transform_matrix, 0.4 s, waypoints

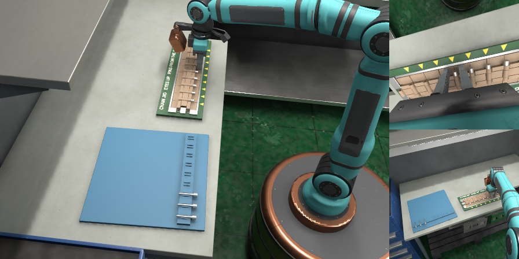R 560 -312 32, -1 0 -100, 16 99 0, 23. Camera 684 813 896, -7 -68 -73, -100 6 5
matrix: -0.987 0.162 -0.011 0.560 0.162 0.987 0.004 -0.312 0.012 0.002 -1.000 0.032; gripper: 0.023

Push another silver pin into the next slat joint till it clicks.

matrix: -0.987 0.162 -0.011 0.564 0.161 0.987 0.003 -0.263 0.011 0.002 -1.000 0.060
